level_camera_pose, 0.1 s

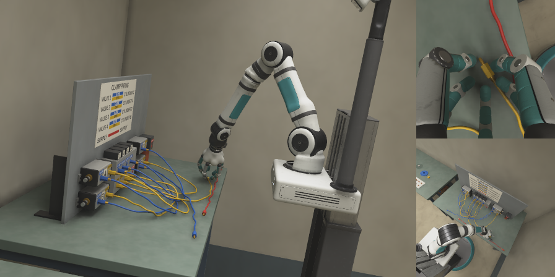R 82 530 1940, -7 90 43, 15 44 -89, 40, tips 0 -35 146, 24 -7 146, 14 20 147, -15 20 146, -24 -8 147. Base. Camera 565, 3 19 98, 99 -15 0
R521633735493590543515544411040t500500500i500500500m500500500r500500500l500500500 B500500500

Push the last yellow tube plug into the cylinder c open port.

R521635735493590544514544411040
